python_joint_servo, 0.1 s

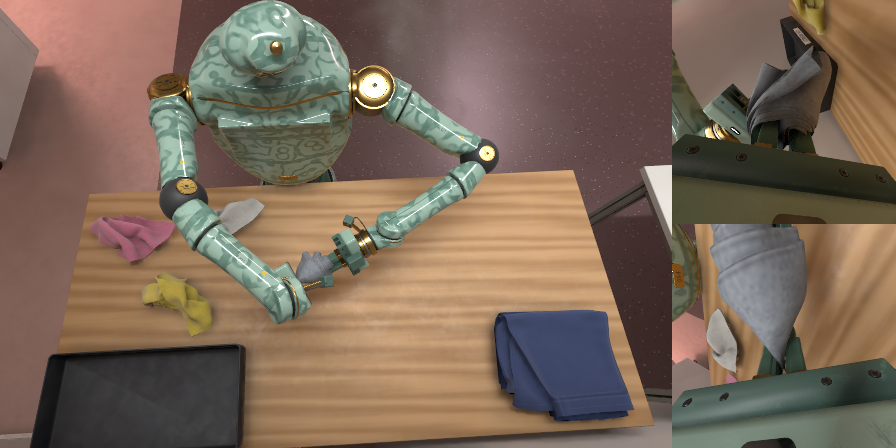R joints 113 -8 -114 46 -87 119 -108, 509 25 189, -38 -2 -92, 82 45 -35, 6. L joints 75 62 -84 122 140 -5 173, 492 84 208, 43 -89 -16, 39 34 -86, 13. Torso joints 279. Base. Camera 719 122 1108, -36 2 -93, 5 100 0
right.servo_j([1.967, -0.144, -1.996, 0.803, -1.514, 2.081, -1.890])
right.gripper.move(0.006)
left.servo_j([1.304, 1.080, -1.464, 2.127, 2.445, -0.084, 3.025])
left.gripper.move(0.013)
torso.move(0.279)
base.move(0.000, 0.000, 0.000)

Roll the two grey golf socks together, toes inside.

right.servo_j([1.968, -0.161, -1.988, 0.800, -1.511, 2.080, -1.873])
right.gripper.move(0.007)
